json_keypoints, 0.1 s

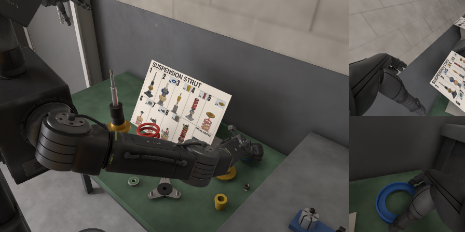R 717 -223 39, 31 48 -82, 84 -54 0, 61, tips 11 -12 103, 14 87 105, 5 37 54, -8 36 48, -18 34 44. L 401 451 461, 41 -43 -81, -71 41 -57, 81, tips 13 10 103, 18 -89 104, 3 -90 105, -11 -90 102, -24 -88 86. Base. Camera -37 -694 835, 51 63 -59, 78 -63 0
{"right": {"points": [679.2, -280.0, 137.5, 682.5, -200.4, 39.0, 750.8, -244.8, 39.1], "thumb": [11.2, -12.1, 102.5], "index": [13.8, 86.9, 104.6], "middle": [5.3, 37.0, 54.4], "ring": [-8.3, 35.9, 48.3], "little": [-17.8, 34.4, 44.1]}, "left": {"points": [352.3, 502.7, 558.0, 365.1, 471.6, 432.3, 436.6, 430.6, 490.1], "thumb": [12.6, 10.3, 103.3], "index": [17.7, -89.1, 104.2], "middle": [3.3, -89.5, 105.2], "ring": [-10.5, -90.1, 102.1], "little": [-23.6, -87.9, 85.7]}, "base": [0.0, 0.0, 0.000]}

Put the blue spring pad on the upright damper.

{"right": {"points": [678.8, -280.2, 144.6, 688.3, -204.6, 46.1, 744.2, -240.9, 46.2], "thumb": [12.2, 7.4, 106.4], "index": [13.7, 73.0, 107.5], "middle": [5.6, 37.0, 53.7], "ring": [-8.4, 36.0, 48.3], "little": [-17.2, 34.4, 44.3]}, "left": {"points": [352.1, 502.6, 558.0, 365.0, 471.5, 432.4, 436.4, 430.5, 490.1]}, "base": [0.1, 0.1, 0.000]}
